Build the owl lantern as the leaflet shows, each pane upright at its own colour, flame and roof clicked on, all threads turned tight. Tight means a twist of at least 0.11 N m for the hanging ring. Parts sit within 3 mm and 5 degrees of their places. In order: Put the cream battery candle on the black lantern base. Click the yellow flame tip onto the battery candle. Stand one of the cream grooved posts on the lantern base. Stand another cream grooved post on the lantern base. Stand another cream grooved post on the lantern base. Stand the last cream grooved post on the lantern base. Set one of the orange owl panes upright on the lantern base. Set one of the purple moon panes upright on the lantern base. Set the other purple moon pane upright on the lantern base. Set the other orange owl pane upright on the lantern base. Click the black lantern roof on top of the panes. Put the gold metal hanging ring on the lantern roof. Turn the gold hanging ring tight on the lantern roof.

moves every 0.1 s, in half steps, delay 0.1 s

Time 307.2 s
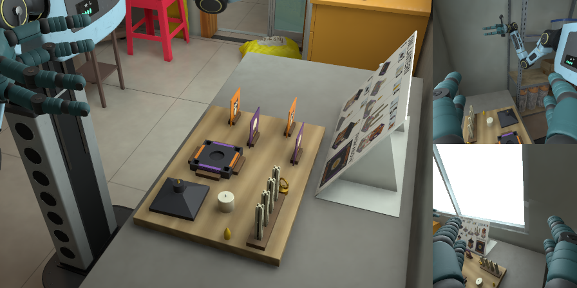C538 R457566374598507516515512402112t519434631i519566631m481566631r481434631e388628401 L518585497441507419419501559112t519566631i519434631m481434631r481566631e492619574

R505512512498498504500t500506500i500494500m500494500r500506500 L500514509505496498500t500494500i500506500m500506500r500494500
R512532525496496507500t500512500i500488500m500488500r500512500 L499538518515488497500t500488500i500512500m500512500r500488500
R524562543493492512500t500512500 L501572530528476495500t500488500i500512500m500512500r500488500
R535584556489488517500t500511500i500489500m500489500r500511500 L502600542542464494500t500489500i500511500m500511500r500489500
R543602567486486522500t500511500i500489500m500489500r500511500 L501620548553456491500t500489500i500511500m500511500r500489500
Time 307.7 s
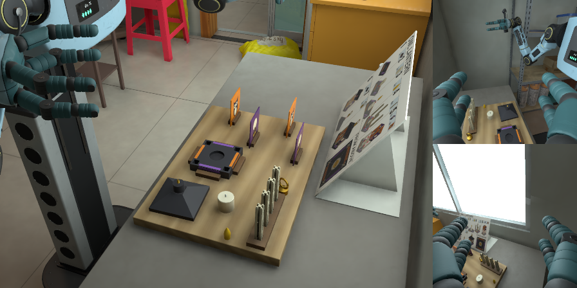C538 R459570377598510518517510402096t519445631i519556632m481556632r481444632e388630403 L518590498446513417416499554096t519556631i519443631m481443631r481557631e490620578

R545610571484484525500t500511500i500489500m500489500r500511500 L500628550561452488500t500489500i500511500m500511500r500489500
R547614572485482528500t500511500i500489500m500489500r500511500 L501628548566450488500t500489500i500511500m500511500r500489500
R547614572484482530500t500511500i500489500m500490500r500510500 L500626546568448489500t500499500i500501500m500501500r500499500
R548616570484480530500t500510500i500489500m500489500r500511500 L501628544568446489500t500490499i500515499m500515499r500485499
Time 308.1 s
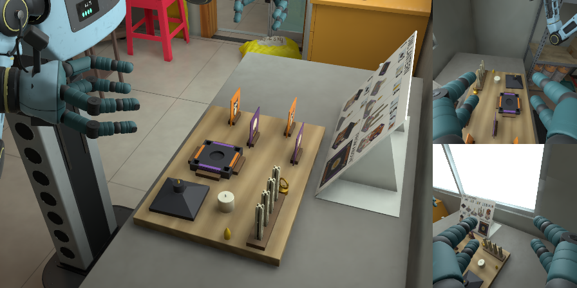C538 R467588388594524524523505403071t519457631i519545632m481545632r481455632e385635411 L519611506470543415405490529071t519543631i519455631m481455631r481545631e480620594

R547616572483480532500t500505500i500491500m500491500r500509500 L502628542566446488500t500497500i500504500m500504500r500496500
R545616571480480532500t500503500i500496500m500496500r500504500e487500507 L502630542564450487500i500504500m500504500r500496500e471472544
R545614571480480532500t500504499i500496499m500496499r500504499 L501626539559454489500t500501500i500499500m500499500r500501500
R548616570482480533500t500511498i500485497m500486497r500514497 L500608530547462489500
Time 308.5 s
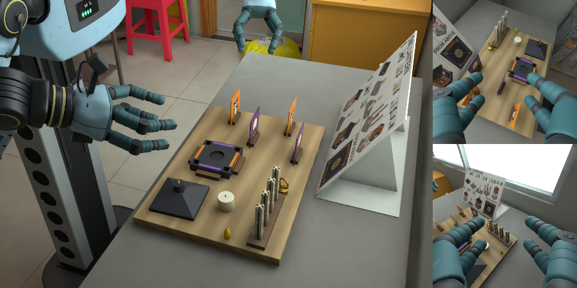C538 R475607399585542530533501406052t519466631i519534632m481535632r481465632e382636414 L521633513497573432400492495059t519538631i519462631m481462631r481537631e473614606

R548616570482478533500t500504499i500493499m500493499r500507499 L500582521533472493500
R548616570482480533500t500497500i500502500m500501500r500499500 L499548511519484495500
R546616569480480532500t500494501i500507501e531492476 L499522506
R546616569480480532500e543498480
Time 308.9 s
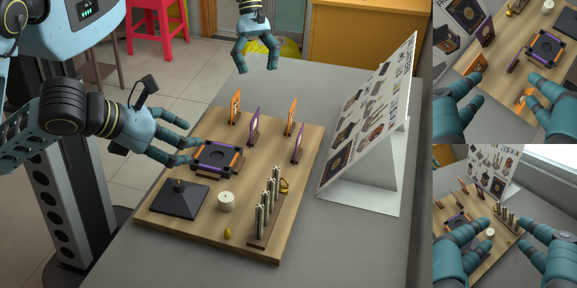C538 R483627411572560535544498410039t519472630i519527630m481527630r481473630e382634412 L521649517511586450403499476060t519538631i519462631m481462631r481538631e472614607

R546616569481480531500e555502487
R547618567482482529500e563506494
R547618567483482527500e567510503
R547618567484484525500e570512514
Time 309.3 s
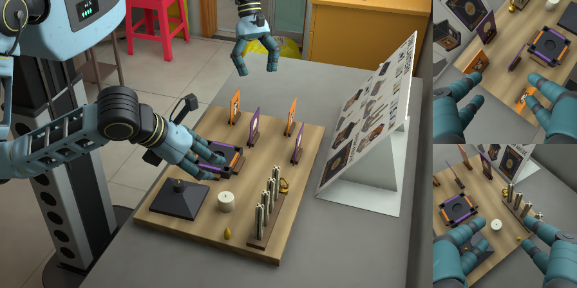C538 R491646422556575535554498416049t519467631i519532631m481532631r481468631e390635410 L521650518513586451403500475060t519538631i519462631m481462631r481538631e472614607

R545614564485486524500e571512521
R537596553488488518500e561512522
R525574537491492513500e546508521
R513544521493496508500
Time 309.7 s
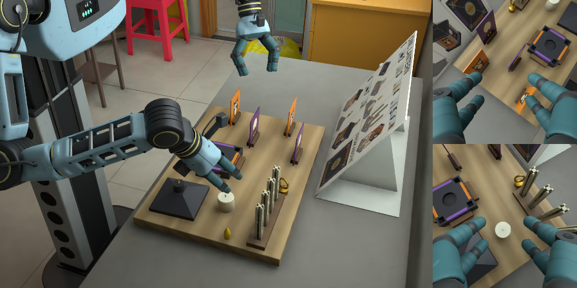C538 R499665432542584533562500421049t519467631i519533631m481532631r481468631e401637412 L521650518513586451403500475060t519538631i519462631m481462631r481538631e472614607

hold
R501506503
hold
hold
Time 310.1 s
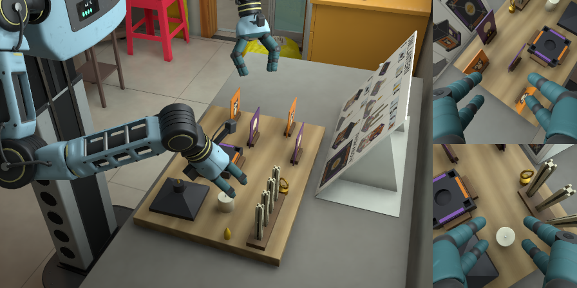C538 R500671435538587531563500423049t519467631i519533631m481532631r481468631e404637414 L521650518513586451403500475060t519538631i519462631m481462631r481538631e471614607

R498500499
hold
hold
R496498498 L496498500
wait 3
R497500501
